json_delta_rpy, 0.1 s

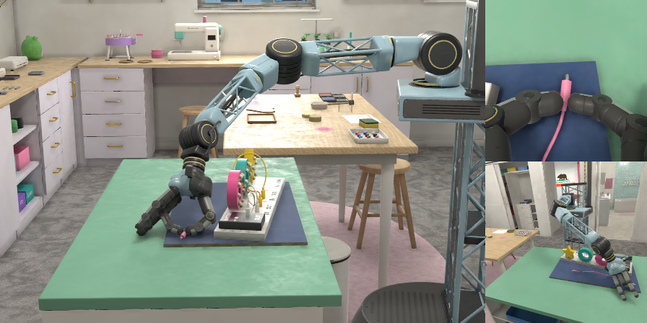R 712 732 819, 0 64 -76, 99 8 7, 4, tips 0 -16 158, 30 107 170, 0 12 160, -30 116 165. Camera 237 2385 1445, 18 -95 -25, -98 -19 -1

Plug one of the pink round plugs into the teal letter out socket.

{"arm": {"position": {"x": 1.1, "y": -0.6, "z": 3.0}, "grip": 0.00, "index": {"index_x": 0.0, "index_y": -1.7, "index_z": 0.7}, "ring": {"ring_x": 0.0, "ring_y": -1.7, "ring_z": 0.8}}}
